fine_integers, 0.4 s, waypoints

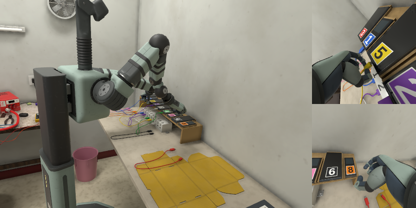R 524 -198 202, 40 29 -87, 57 -82 -1, 14, tips 14 21 91, 14 59 92, 6 36 62, -8 33 55. L 646 244 104, -2 3 -100, -15 -99 -3, 2, tips 16 -28 90, 19 -48 92, 5 -38 53, -9 -36 47. Base. Camera -349 -921 647, 65 68 -33, 74 -67 8
52390,-19818,20162,-27590,-8663,-7272,1417,1395,2061,9071,1396,5864,9188,557,3612,6188,-842,3344,5543,64599,24428,10377,-31001,2364,281,240,1642,-2787,9046,1862,-4761,9167,540,-3812,5284,-902,-3640,4688,0,0,0

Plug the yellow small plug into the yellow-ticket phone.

52462,-19845,20114,-27584,-8659,-7268,1400,1362,2043,9074,1360,5865,9178,553,3622,6121,-843,3338,5546,64771,24449,10576,-31254,2385,280,0,1991,-4236,8296,1812,-3411,8317,541,-3814,5276,-901,-3648,4690,8,0,-4
